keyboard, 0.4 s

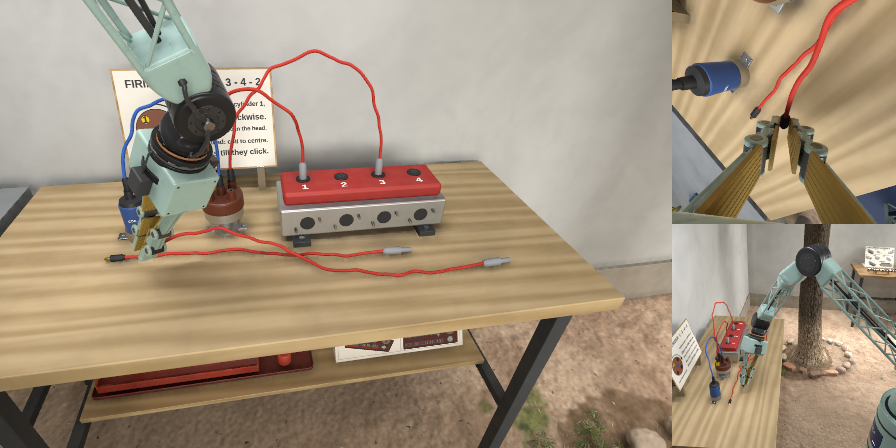R -343 482 592, -47 87 13, 62 43 -66, 14. Base. Camera 569, 2 58 82, 100 -3 0

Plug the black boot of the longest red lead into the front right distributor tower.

> d24 r17 w19 i12 q8 l7 x14
